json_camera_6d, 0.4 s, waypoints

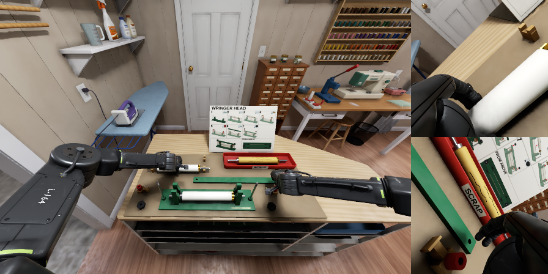R 340 225 648, 34 72 60, 1 -65 76, 57, tips 12 4 104, 20 74 105, 5 74 105, -8 34 56, -18 33 50. L -149 177 771, 0 76 65, -1 65 -76, 32, tips 12 -17 104, 20 -62 105, 5 -63 105, -8 -34 49, -18 -34 44. Base. Camera 667, 0 -76 -65
{"right": {"position": [0.340, 0.225, 0.648], "rotation": [-0.939, 0.257, 0.227, 0.008, -0.646, 0.763], "gripper": 0.057, "thumb": [0.012, 0.004, 0.104], "index": [0.020, 0.074, 0.105], "middle": [0.005, 0.074, 0.105], "ring": [-0.008, 0.034, 0.056], "little": [-0.018, 0.033, 0.050]}, "left": {"position": [-0.149, 0.177, 0.771], "rotation": [1.000, 0.010, -0.010, -0.014, 0.647, -0.763], "gripper": 0.032, "thumb": [0.012, -0.017, 0.104], "index": [0.020, -0.062, 0.105], "middle": [0.005, -0.063, 0.105], "ring": [-0.008, -0.034, 0.049], "little": [-0.018, -0.034, 0.044]}, "base": [0.000, 0.000, 0.000]}

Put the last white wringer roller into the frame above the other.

{"right": {"position": [0.341, 0.225, 0.648], "rotation": [-0.941, 0.253, 0.223, 0.007, -0.647, 0.762], "gripper": 0.058, "thumb": [0.013, 0.003, 0.104], "index": [0.020, 0.073, 0.105], "middle": [0.005, 0.074, 0.105], "ring": [-0.008, 0.034, 0.055], "little": [-0.018, 0.033, 0.048]}, "left": {"position": [-0.148, 0.141, 0.740], "rotation": [1.000, 0.009, -0.010, -0.014, 0.644, -0.765], "gripper": 0.018, "thumb": [0.015, -0.040, 0.098], "index": [0.019, -0.049, 0.102], "middle": [0.004, -0.052, 0.102], "ring": [-0.008, -0.035, 0.047], "little": [-0.018, -0.034, 0.044]}, "base": [0.001, -0.001, 0.000]}
